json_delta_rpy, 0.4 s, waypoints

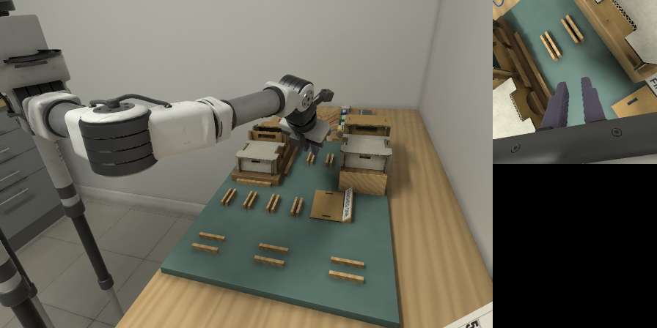R 839 65 121, 31 49 -82, 73 -68 -13, 18. Base. Camera 642 -668 481, 3 88 -47, 100 -6 -7

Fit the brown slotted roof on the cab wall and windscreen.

{"arm": {"position": {"x": 31.7, "y": -43.0, "z": -34.5}, "rotation": {"roll": -3.0, "pitch": -6.7, "yaw": 19.6}}, "base": {"forward": 0.1, "left": 0.1, "turn_left": 0.0}}
